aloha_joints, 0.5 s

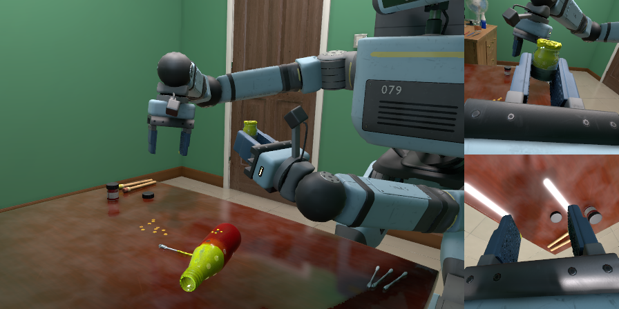R joints 74 46 -66 86 -107 95 -24, 693 -359 139, 13 0 -99, 86 -50 12, 59. L joints 51 -8 -27 53 -57 70 -84, 710 -121 191, -16 -93 34, -99 17 0, 26. Torso joints 150. Camera 1269 302 326, -75 -62 -22, -64 77 3
[0.887, -0.148, -0.467, 0.921, -0.998, 1.217, -1.467, 0.27, 1.286, 0.810, -1.153, 1.509, -1.864, 1.660, -0.421, 0.63, 0.150]

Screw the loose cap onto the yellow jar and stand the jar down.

[0.887, -0.148, -0.467, 0.922, -0.998, 1.217, -1.467, 0.22, 1.234, 0.882, -1.190, 1.421, -1.820, 1.613, -0.908, 0.68, 0.150]
